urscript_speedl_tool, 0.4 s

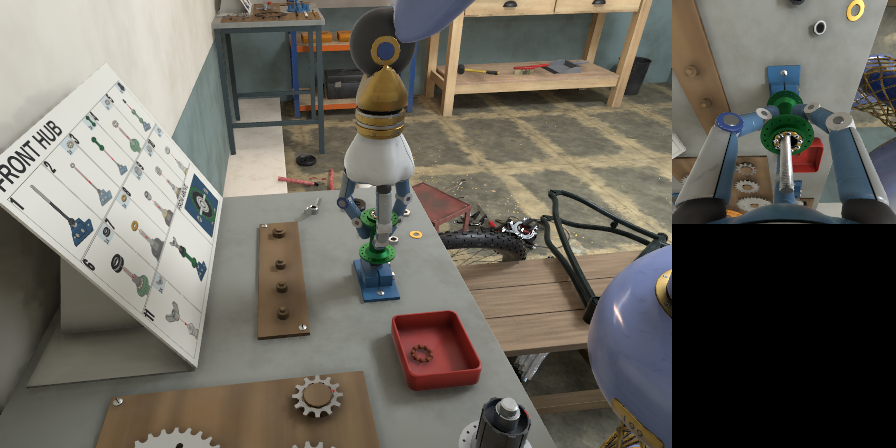R 53 367 567, 1 100 0, 91 0 -41, 18, tips 0 -15 147, 16 9 146, -16 9 146. Base. Camera 451, -1 53 85, 100 1 0

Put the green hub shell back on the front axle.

speedl(in_tool([0.000, 0.002, 0.002, 0.00, 0.00, 0.00]), a=5)
rq_move(213)
set_thumb([0.000, -0.028, 0.011])
set_index([0.035, 0.019, 0.016])
set_middle([-0.032, 0.016, 0.014])
set_base([0.000, 0.000, 0.000])
